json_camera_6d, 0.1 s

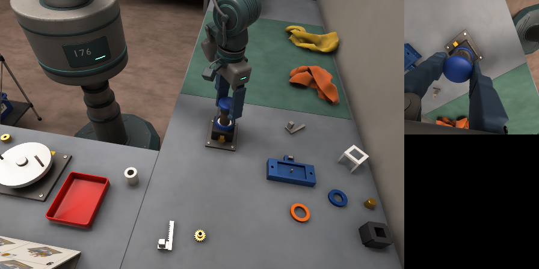R 56 -89 697, -6 64 77, -49 -69 53, 50. Camera 1390, 6 -64 -77
{"arm": {"position": [0.056, -0.089, 0.697], "rotation": [-0.869, 0.347, -0.352, -0.491, -0.688, 0.534], "gripper": 0.050}}

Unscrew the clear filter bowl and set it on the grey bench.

{"arm": {"position": [0.047, -0.081, 0.690], "rotation": [-0.492, 0.648, -0.581, -0.868, -0.417, 0.269], "gripper": 0.042}}
